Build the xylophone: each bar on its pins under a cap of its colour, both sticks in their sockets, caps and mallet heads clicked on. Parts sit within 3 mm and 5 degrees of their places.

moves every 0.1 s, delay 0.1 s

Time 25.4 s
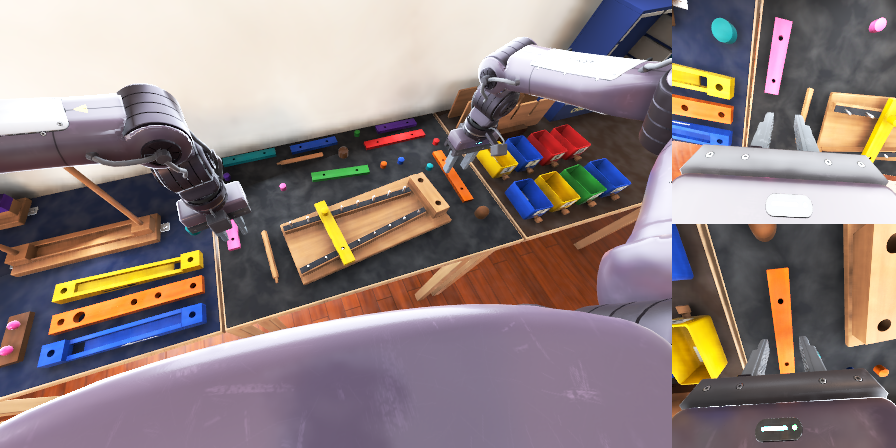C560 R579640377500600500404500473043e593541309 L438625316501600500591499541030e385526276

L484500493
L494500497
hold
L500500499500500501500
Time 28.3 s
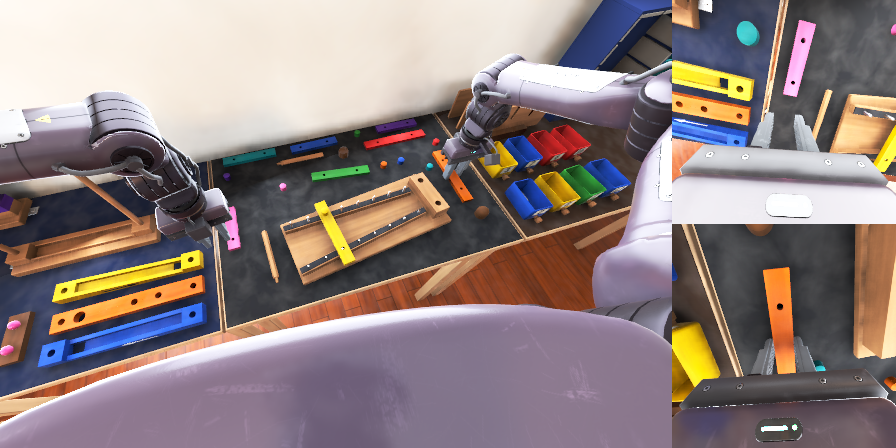C560 R579647376500600500404500473027e592544310 L432625314500600500591500541030e379527270

R492480494500492500500
R482466488500483500500
R473455482500474500500e507474492
R465453479500466500500e504473493
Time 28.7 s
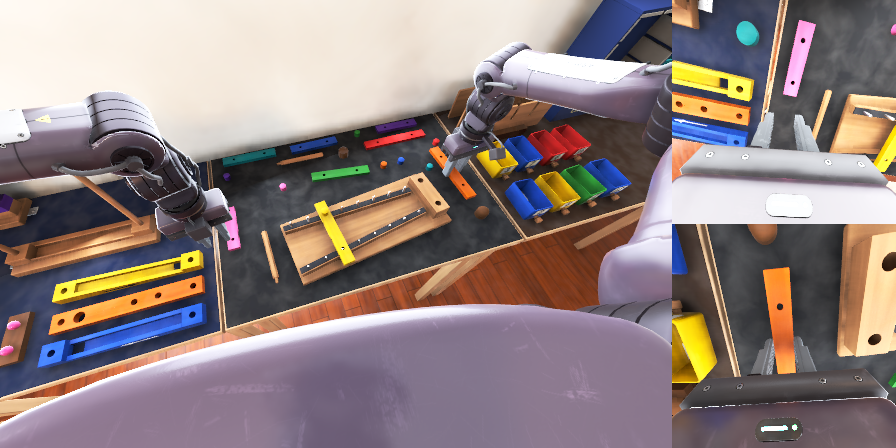C560 R573636373500600500411500455027e596536306 L432625314500600500591500541030e379527270

R462460477500462500500e499476496
R460476476499461500500e495484500
R460490476499461499500e492491504
R460498476500461500500e490493506
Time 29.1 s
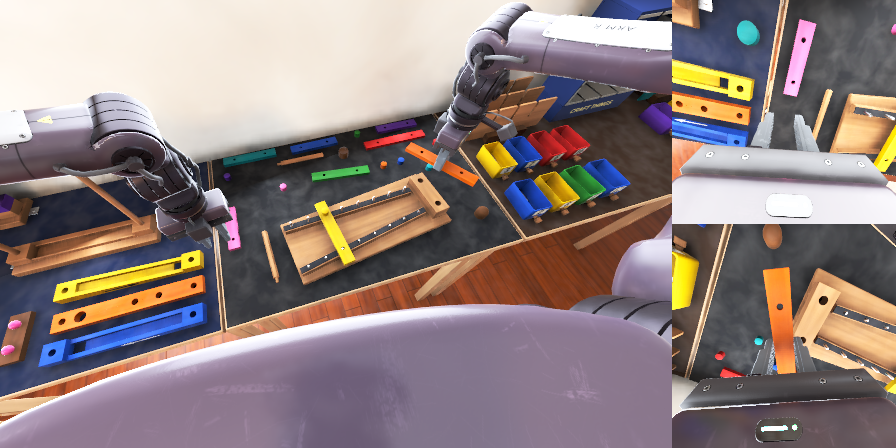C560 R559623365500600500443500418027e596529305 L432625314500600500591500541030e379527270

R460499477500462500500
R461499476500462500500
R461499476500461500500
R460500476500461500500
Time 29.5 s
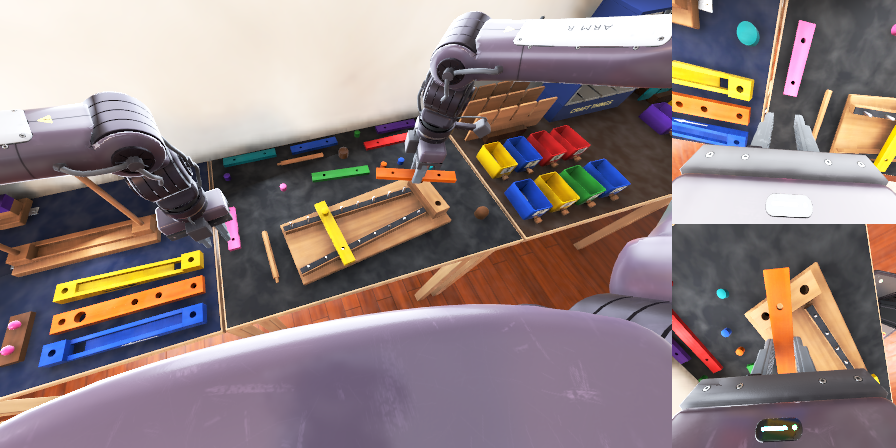C560 R539623353501600501507501400027e590526308 L432625314500600500591500541030e379527270

R460500477500461500500e478491511
R461500477499461500500e475490511
R461499476499462500500e473491511
R461499476500462500500e471493511
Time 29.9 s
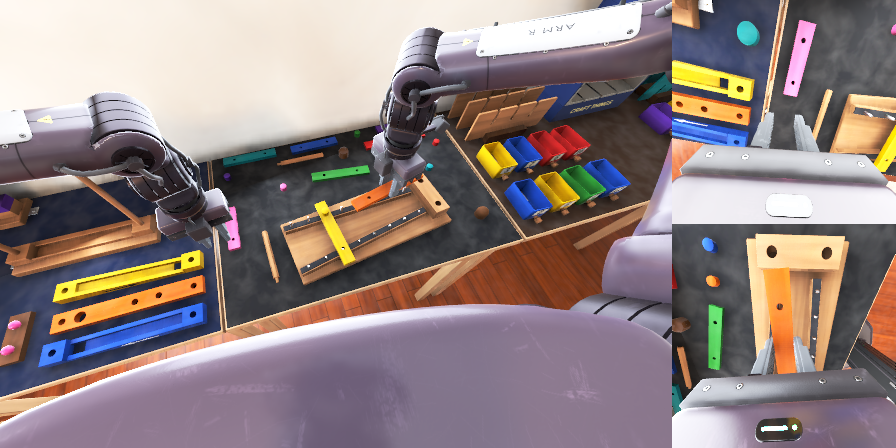C560 R522623343501600500563500422027e580522313 L432625314500600500591500541030e380527270

R461499476500461501500e470493510 L500499499
R462501476500461501500e468495509
R461503477500461500500e465497509
R461508477500462500500e461499508
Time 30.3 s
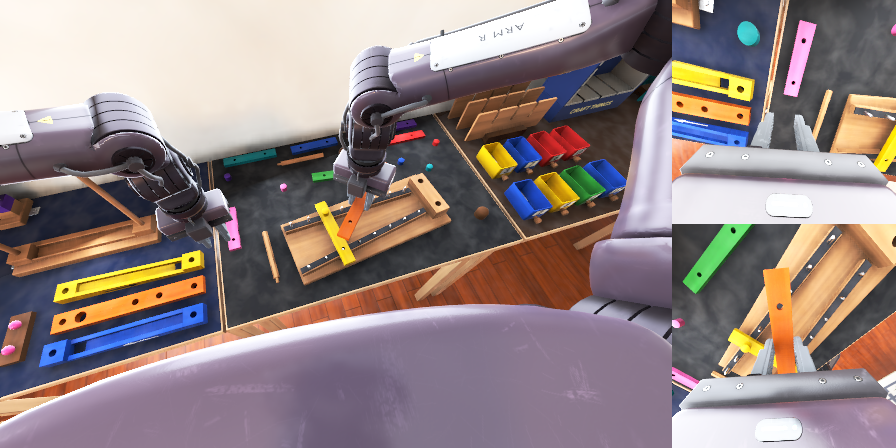C560 R507623334500600501594500465027e570519316 L432626314500600500591500541030e380527270

R462512477500462500500e459501507
R466515479500465500500e461503505
R470514481500470501500
R480510487500480501500
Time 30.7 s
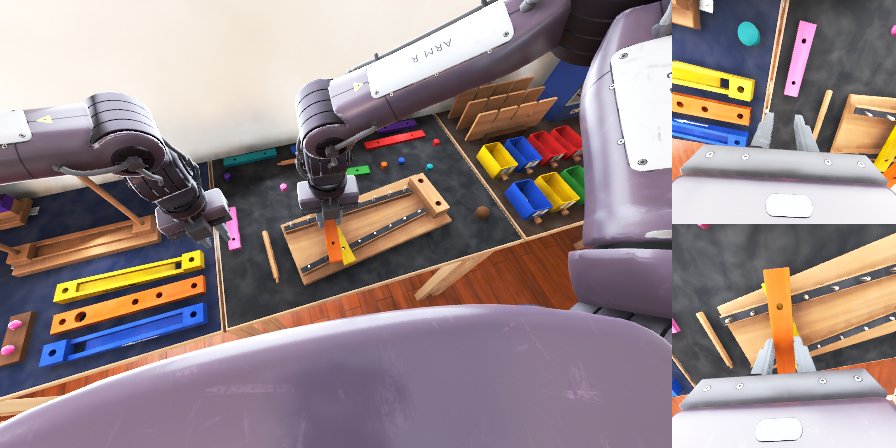C560 R488629324501600501596499527027e549520319 L432625314500600500591500541030e380527270

R490505494500490501500
R498503497500496500500
R501501499500499500500
hold
